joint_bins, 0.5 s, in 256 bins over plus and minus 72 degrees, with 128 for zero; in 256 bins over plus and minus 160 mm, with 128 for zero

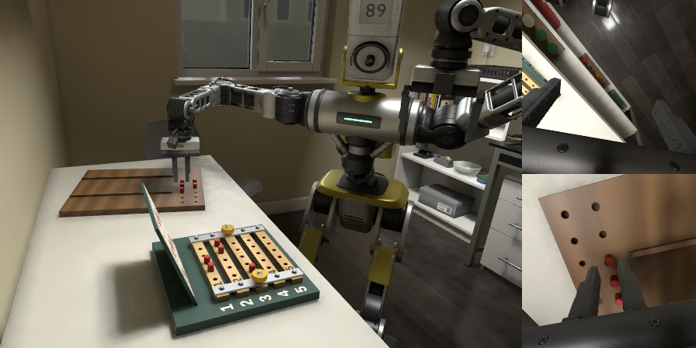R joints 86 108 -88 119 -90 88 -26, 265 -473 69, 0 0 -100, 61 -80 0, 22. L joints 149 48 -110 111 -45 101 -119, 317 192 321, 0 0 -100, 0 100 0, 110. Torso joints 288. Base. Camera 1116 202 486, -84 -41 -35, -45 89 4

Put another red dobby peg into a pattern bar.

122 127 120 127 123 116 129 52 128 128 128 128 128 128 128 255 128 128 128 128
